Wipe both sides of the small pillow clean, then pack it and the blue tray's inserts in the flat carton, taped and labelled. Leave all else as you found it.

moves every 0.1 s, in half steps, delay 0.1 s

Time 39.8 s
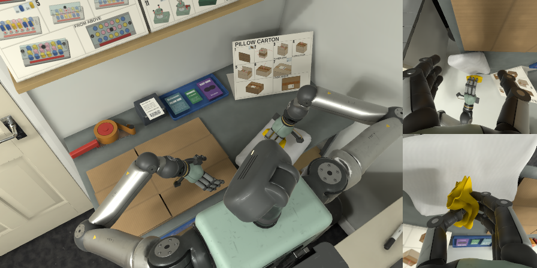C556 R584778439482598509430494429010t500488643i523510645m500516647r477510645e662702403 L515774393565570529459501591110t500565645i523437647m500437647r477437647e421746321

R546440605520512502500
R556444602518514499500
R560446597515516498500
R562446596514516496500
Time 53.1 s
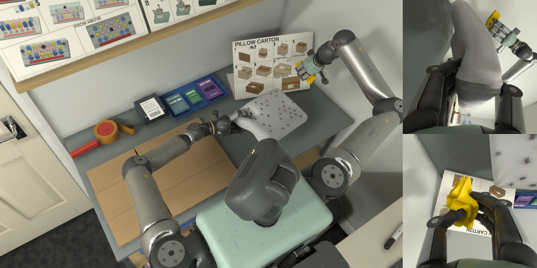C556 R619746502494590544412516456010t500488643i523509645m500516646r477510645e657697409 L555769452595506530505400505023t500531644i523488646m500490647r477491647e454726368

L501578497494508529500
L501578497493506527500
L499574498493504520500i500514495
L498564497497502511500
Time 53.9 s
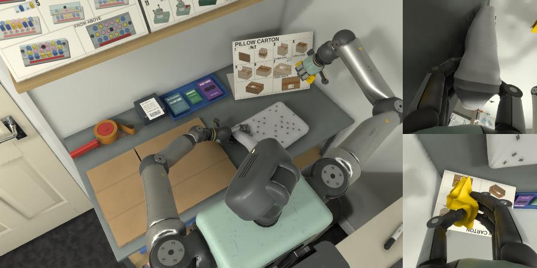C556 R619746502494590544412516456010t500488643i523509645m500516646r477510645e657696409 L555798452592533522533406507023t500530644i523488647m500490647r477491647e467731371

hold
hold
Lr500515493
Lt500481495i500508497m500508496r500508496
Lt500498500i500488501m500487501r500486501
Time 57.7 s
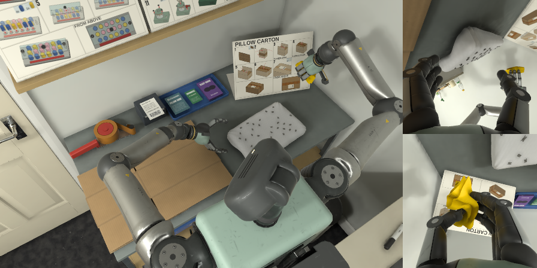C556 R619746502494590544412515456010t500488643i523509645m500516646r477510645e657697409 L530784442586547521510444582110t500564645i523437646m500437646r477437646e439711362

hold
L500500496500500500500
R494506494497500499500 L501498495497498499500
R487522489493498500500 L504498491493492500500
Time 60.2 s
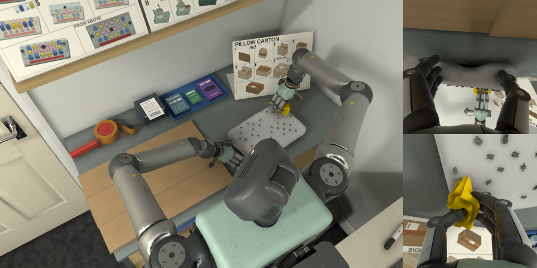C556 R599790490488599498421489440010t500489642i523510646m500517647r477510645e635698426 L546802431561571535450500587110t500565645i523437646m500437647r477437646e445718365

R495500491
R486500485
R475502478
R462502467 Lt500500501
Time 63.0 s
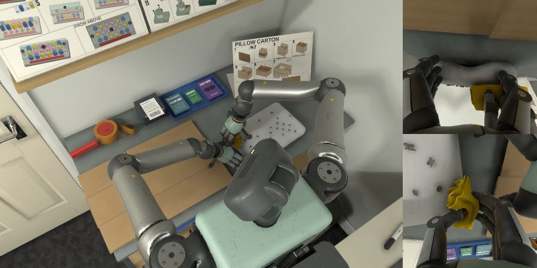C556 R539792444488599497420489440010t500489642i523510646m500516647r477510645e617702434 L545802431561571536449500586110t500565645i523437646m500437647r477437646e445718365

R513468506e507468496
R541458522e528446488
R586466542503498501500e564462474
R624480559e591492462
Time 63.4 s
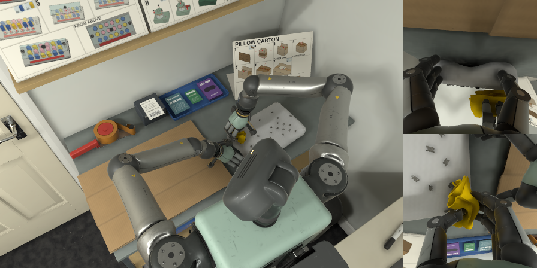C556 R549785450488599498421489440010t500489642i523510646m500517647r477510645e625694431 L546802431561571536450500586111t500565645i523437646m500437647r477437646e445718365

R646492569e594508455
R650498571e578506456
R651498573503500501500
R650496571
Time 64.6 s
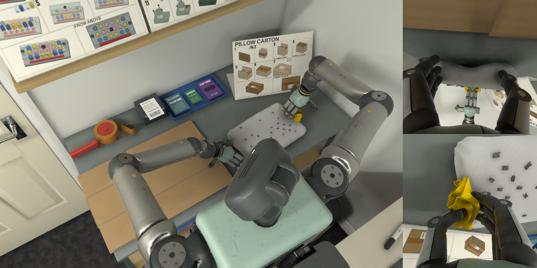C556 R612792481486599500421489439010t500489642i523510646m500517647r477510645e649699416 L546802431561571535450500587110t500565645i523437646m500437647r477437646e445718365

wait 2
Lt500500501
R498502497
Lt500499501
R496500493
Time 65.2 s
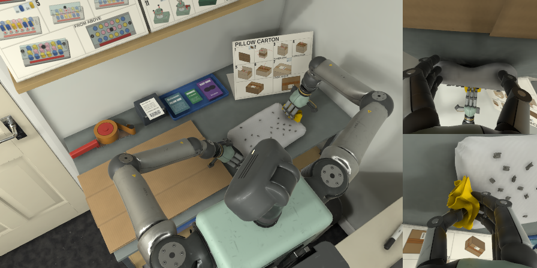C556 R612792481486599500421489439010t500489642i523510646m500517647r477510645e649699416 L546802431561571535450500587111t500565645i523437646m500437647r477437646e445718365

R488500488
R480502482
R466502471
R454502462
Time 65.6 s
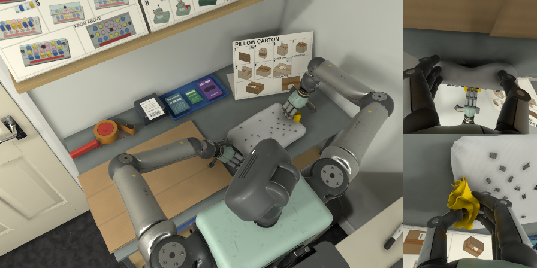C556 R610792480486599500421489439010t500489642i523510646m500517647r477510645e650699416 L546802431561571535450500587110t500565645i523437646m500437647r477437646e445718365

R444500457
R436502452 Lt500499500
R434504448
R434502448
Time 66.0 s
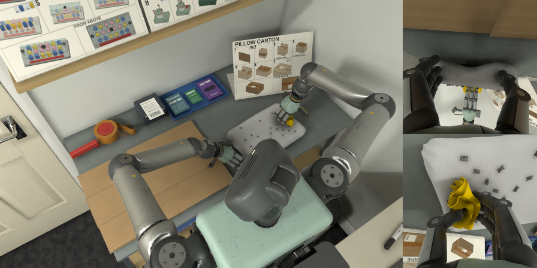C556 R600792472487599500421490439010t500489642i523510646m500517647r477510645e651699415 L546802431561571536450500587110t500565645i523437646m500437647r477437646e445718365

R435502450
R434504448m500485494
R434504448 Lt500500499
R434502448498498501500
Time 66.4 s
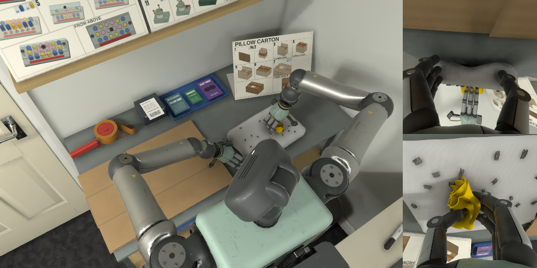C556 R586792462487599500421490439010t500489642i523510646m500517647r477510645e649700416 L546802431561571536450500586110t500564645i523437646m500437647r477437646e445718365

R433502447 Lr500501501
R434504448
R433504447
R434502448 Lt500500501r500502500
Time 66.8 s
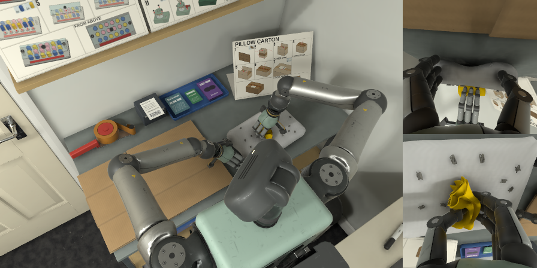C556 R573792452487599500421490439010t500489642i523510646m500517647r477510645e645700420 L546802431561571536450500586110t500565644i523437646m500437647r477436647e445718365

R435502450
R437504449
R442502453
R449502458
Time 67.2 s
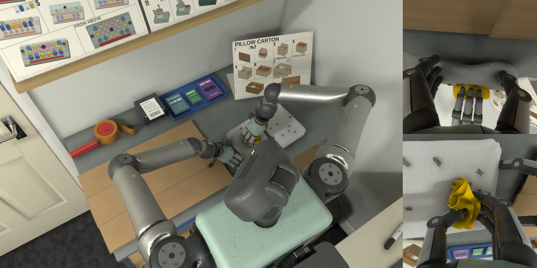C556 R560792442487599500421490439010t500489642i523510646m500517647r477510645e637700425 L546802431561571535450500586111t500565645i523437646m500437647r477437647e445718365

R463502469
R476502479
R487502487
R495500491
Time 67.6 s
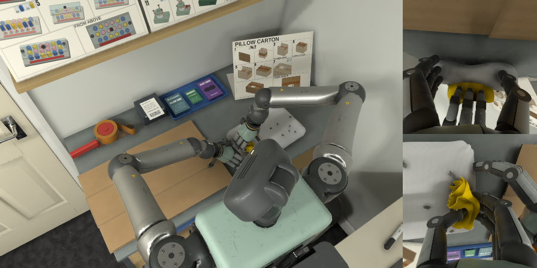C556 R552792436486599500422489439010t500489642i523510646m500517647r477510645e630700429 L546802431561571535450500586111t500565645i523437646m500437647r477438647e445718365

Lt500499500
hold
R501496497500500500500 Lr500500501
R507482503 Lr500499500
R520464509
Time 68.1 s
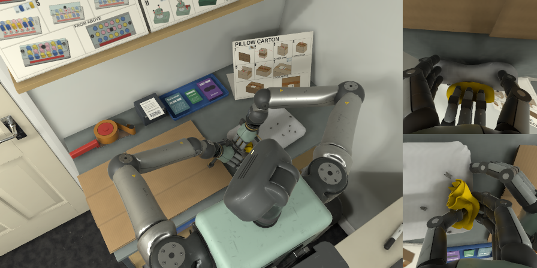C556 R551792435486599500422489439010t500489642i523510646m500517647r477510645e631700428 L546802431561571535450500586110t500565645i523437646m500437647r477437647e445718365

R555464526501500502500
R596472543503500501500
R623486554503500501500
R637494558504500502500
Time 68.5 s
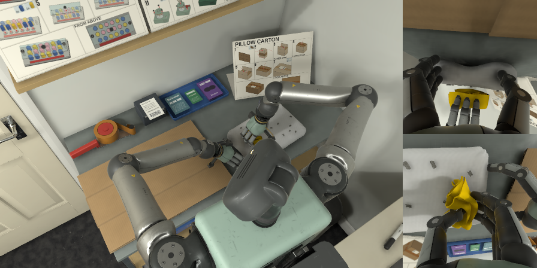C556 R563786442486599501421489439010t500489642i523510646m500517647r477510645e642699422 L546802431561571535450500587110t500564645i523437646m500437647r477437647e445718365

R641498560504500502500
R642500562505500501500
R639500561
R632502557504500500500
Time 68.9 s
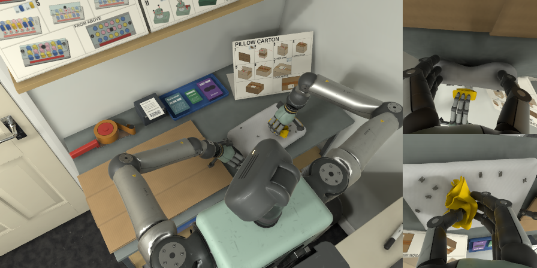C556 R598785457483599504422489439010t500489642i523510646m500517647r477510645e662703403 L546802431561571536450500587110t500564645i523437646m500437647r477437647e445718365

R596516540503500501500
R559530525
R527532510502500499500
R507526503
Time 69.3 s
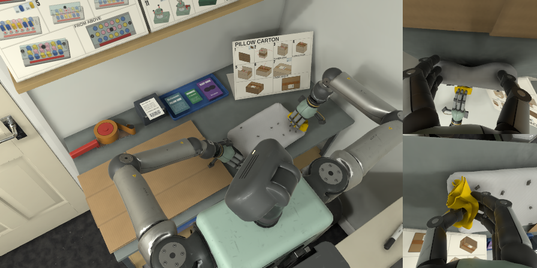C556 R617790466482598505422489439010t500489642i523510646m500517647r477510645e664704400 L546802431561571535450500587110t500564645i523437646m500437647r477437647e445718365

R501514497
Lt500501500
hold
hold
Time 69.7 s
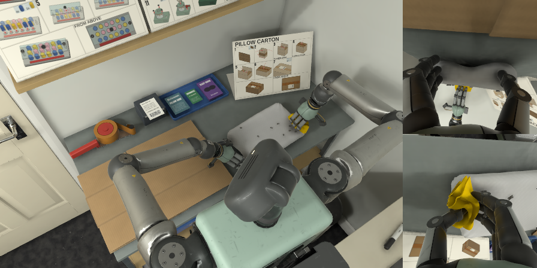C556 R618792466483598506422490439010t500489642i523510646m500517647r477510645e664704400 L546802431561571535450500587110t500565645i523437646m500437647r477437647e445718365

hold
R495502496
Lt500499500
hold
R493502492
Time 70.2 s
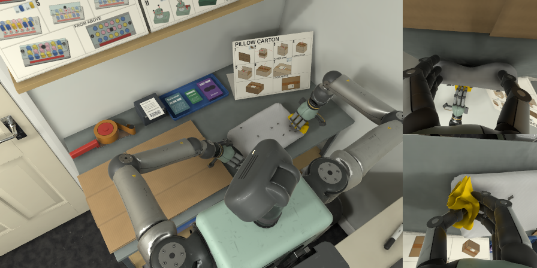C556 R618793466483598506422490439010t500489642i523510646m500517647r477510645e664704400 L546802431561571535450500587110t500565645i523437646m500437647r477437647e445718365

R482502485
R469502475
R455502464
R444502457
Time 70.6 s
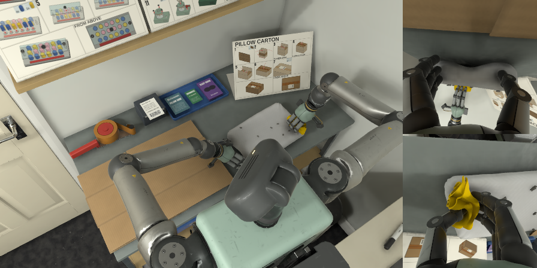C556 R612793462483598506421490439010t500489642i523510646m500517647r477510645e665704399 L546802431561571536450500587110t500565645i523437646m500437647r477437647e445718365

R435502450
R432502448
R431502446
R432504448 Lr500501500
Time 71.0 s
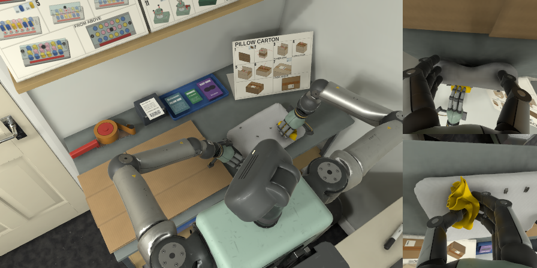C556 R601792453483598506421490439010t500489642i523510646m500517647r477510645e664704400 L546802431561571536450500586110t500565645i523437646m500437647r477437647e445718365

R432504448
R431502446
R433502447
R431502446
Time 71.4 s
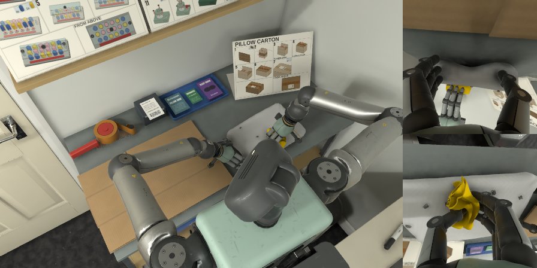C556 R587792443483598506421490439010t500489642i523510646m500517647r477510645e661704404 L546802431561571535450500587110t500565645i523437646m500437647r477437647e445718365

R432502445
R432502445
R433502447
R438502451
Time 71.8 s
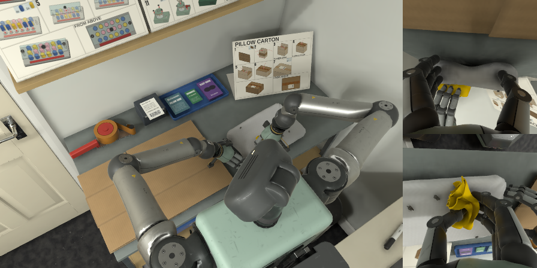C556 R572792432483598506421490439010t500489642i523510646m500517647r477510645e653705413 L546802431561571535450500587111t500565645i523437646m500437647r477437647e445718365

R443502455 Lt500499501
R453502460500500500500
R466502471
R479500480
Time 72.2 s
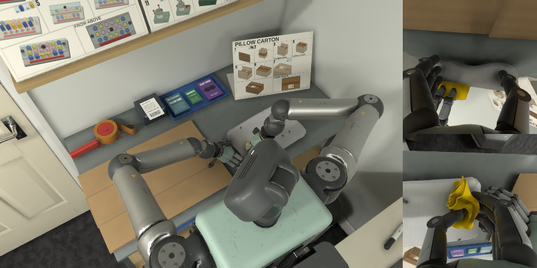C556 R563792425483598506421490439010t500489642i523510646m500517647r477510645e646706419 L546802431561571535450500587111t500565645i523437646m500437647r477437647e445718365

R489500490
hold
hold
R505478501
R520458509
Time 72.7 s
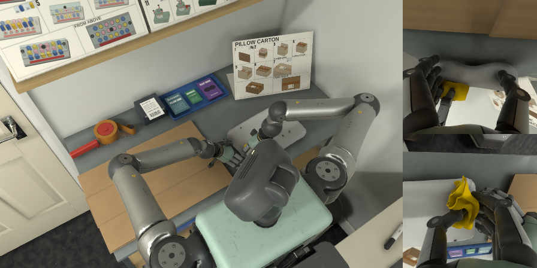C556 R561792424483598506421490439010t500489642i523510646m500517647r477510645e644706421 L546802431561571535450500587111t500565645i523437646m500437647r477437646e445718365

R551458530 Lt500499500
R584466555497502499500 Lr500500501
R611480573495504499500
R626490586495504499500 Lt500499499
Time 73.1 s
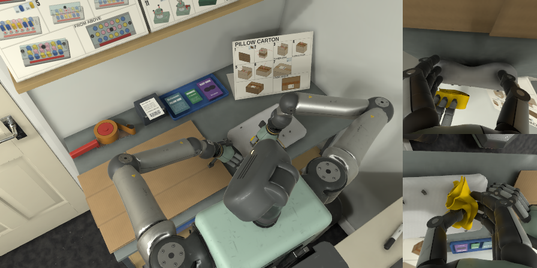C556 R572785431483598505421490440010t500489642i523510646m500517647r477510645e654703412 L546802431561571535450500587110t500565645i523437646m500437647r477437647e445718365

R632498589496504498500
R628500586495504496500
R613504577 Lr500501500
R591514562498502497500 Lt500501500r500501499
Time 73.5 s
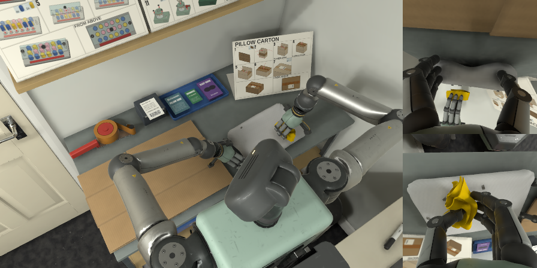C556 R601784451484599501419488443010t500489642i523510646m500517647r477510645e664703401 L546802431561571535450500587109t500564645i523437646m500437647r477436647e445718365

R560530539r500490496
R525540515
R507536503
R499524498
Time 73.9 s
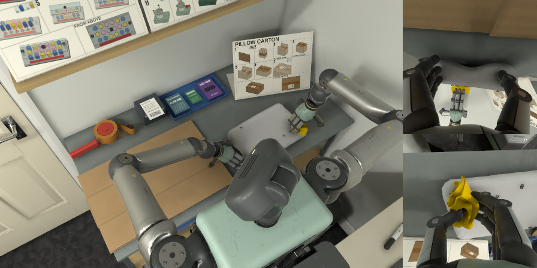C556 R615790460485599500418488444010t500489642i523510646m500517647r477510645e664704401 L546802431561571535450500587110t500564645i523437646m500437647r477437646e445718365

R498514497500502500500
hold
hold
R496504498
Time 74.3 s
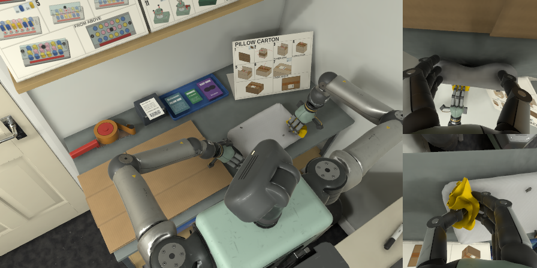C556 R615793460485599500418488445010t500489642i523510646m500517647r477510645e664704401 L546802431561571535450500587110t500565645i523437646m500437647r477437646e445718365

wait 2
L499498498
hold
R495502496
R488502491
R479502485
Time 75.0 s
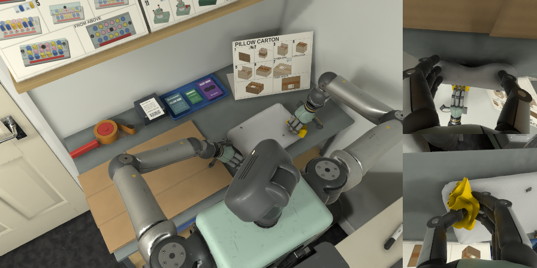C556 R615793460485599500418488445010t500489642i523510646m500517647r477510645e664704401 L546802431561571535450500587110t500565645i523437646m500437647r477437646e445718365

R466504474
R454502467
R446502460
R441504456 Lt500500501r500500501
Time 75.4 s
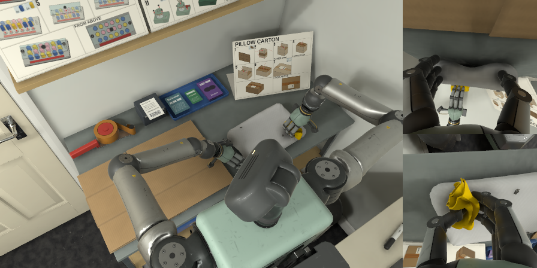C556 R608793455486599501417488445010t500489642i523510646m500517647r477510645e664704401 L546802431561571535450500587110t500565645i523437646m500437647r477437646e445718365

R440504454
R438504451 Lr500500501
R441504451
R442502450498498501500
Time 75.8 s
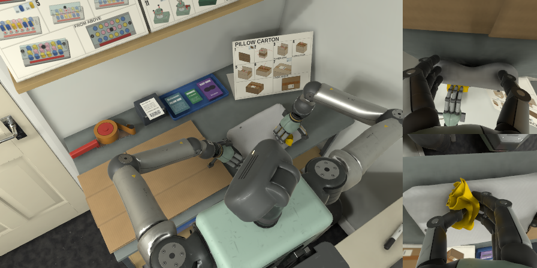C556 R596793447486599501417489445010t500489642i523510646m500517647r477510645e662705403 L546802431561571535450500587111t500565645i523437646m500437647r477437647e445718365

R443504448 Lt500499500
R443504448
R451504453
R459504459 Lt500499500
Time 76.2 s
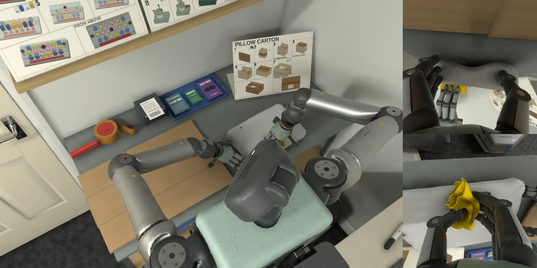C556 R585793437486599501418489444010t500489642i523510646m500517647r477510645e660705406 L545802431561571535450500587111t500565645i523437646m500437647r477437647e445718365

R470502469
R478502478 Lr500500499
R486504485 Lt500499500
R492504491
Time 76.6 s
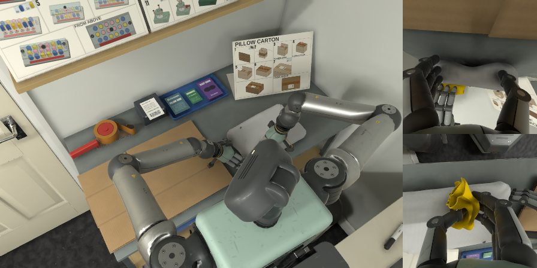C556 R580793433486599501418488445010t500489642i523510646m500517647r477510645e657706409 L545802431561571535450500587111t500565645i523437646m500437647r477437647e445718365

hold
Lt500498500
R501496497500500500500
R504482500 Lr500500501
R510468506498498501500 Lt500499500
R530462531
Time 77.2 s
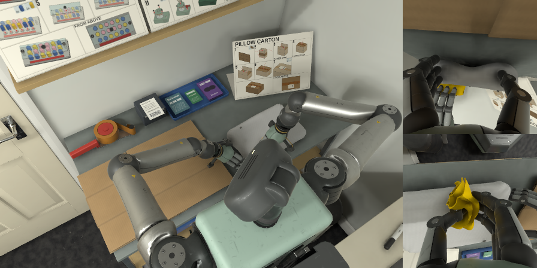C556 R581791433486599501417489445010t500489642i523510646m500517647r477510645e658706408 L546802431561571535450500587110t500564645i523437646m500437647r477437646e445718365

R553464562 Lt500501500
R573476591
R583490609
R586496614499500498500
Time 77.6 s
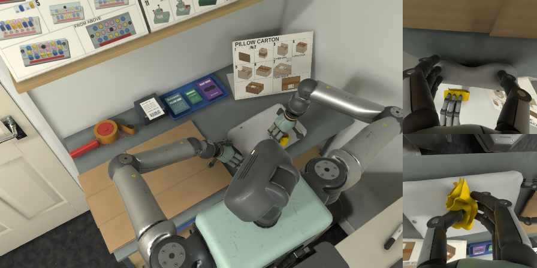C556 R592784446485599500418488444010t500489642i523510646m500517647r477510645e661704405 L546802431561571535450500587110t500564645i523437646m500437647r477437647e445718365

R585500612
R572508594
R557518573 Lr500501500
R531530540
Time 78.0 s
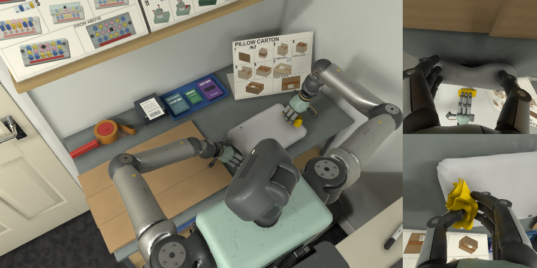C556 R610785470485599499418487444010t500489642i523510646m500517647r477510645e657705409 L546802431561571535450500587110t500564645i523437646m500437647r477437647e445718365

R512540516
R501532502
R499522498
hold
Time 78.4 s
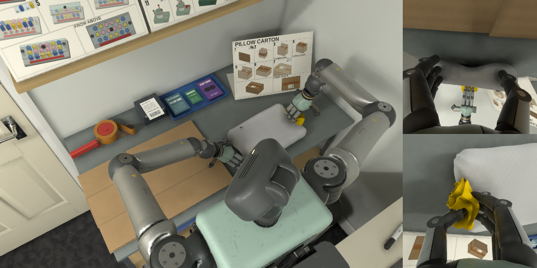C556 R615792477486599499418488444010t500489642i523510646m500517647r477510645e654707412 L546802431561571535450500587110t500565645i523437646m500437647r477437647e445718365

hold
R495502496
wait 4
R497504495
R494504494
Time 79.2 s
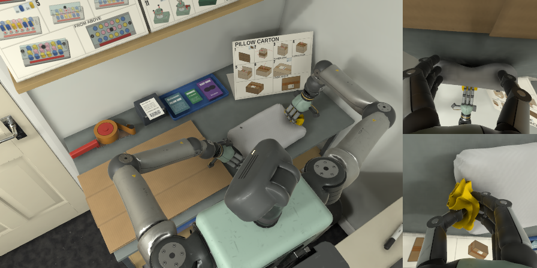C556 R615794477486599500418488444010t500489642i523510646m500517647r477510645e654707412 L546802431561571535450500587110t500565645i523437646m500437647r477437647e445718365

R486502492 Lr500500499
R476502487
R459502478
R446502472
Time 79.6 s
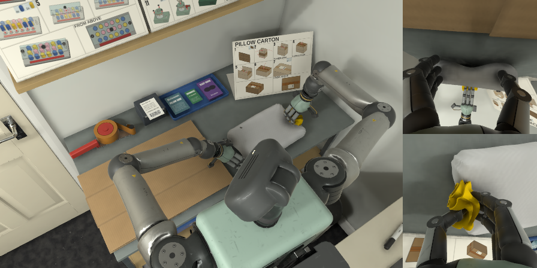C556 R613794476486599500418488444010t500489642i523510646m500517647r477510645e654707412 L546802431561571535450500587110t500565645i523437646m500437647r477437646e445718365

R436502471
R430504472 Lr500500501
R427504476498500501500
R425504480
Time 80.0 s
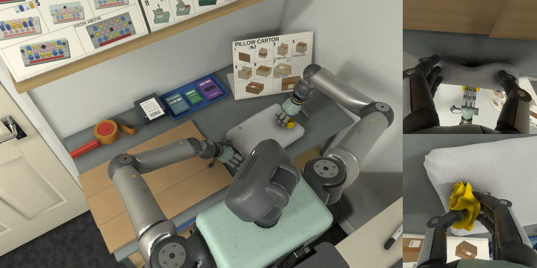C556 R601794471486599500418489444011t500488642i523510646m500517647r477509645e653708413 L545802430561571536450500586110t500565645i523437646m500437647r477437646e445718365

R423506481 Lr500501501
R424506482
R424504482 Lr500502501
R421504482
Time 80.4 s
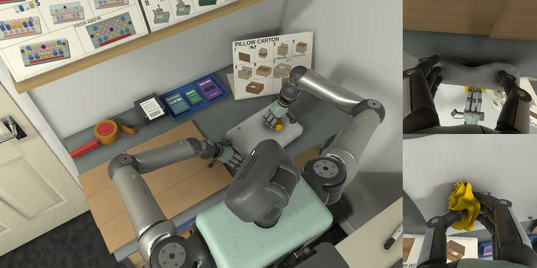C556 R587793468486599500417489445011t500488642i523510646m500517647r477509645e647710418 L545802430561571536450500586110t500565645i523437646m500437647r477436647e445718365

R421504482 Lt500500501
R423504481
R423506481 Lr500501500
R423506481
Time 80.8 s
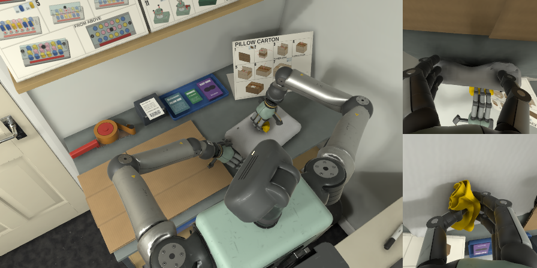C556 R570793464486599500417489445011t500488642i523510646m500517647r477509645e637712424 L545802430561571536449500586110t500565645i523437646m500437647r477437647e445718365

R424506478
R425506472
R428506466 Lr500499500
R431504462
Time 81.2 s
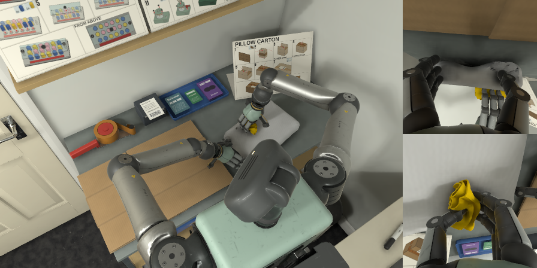C556 R558792461486599500417489445011t500488642i523510646m500517647r477509645e630714428 L545802430560571536449500586110t500565645i523437646m500437647r477438647e445718365

R438506462 Lt500500499
R448506468
R463504473
R476504479
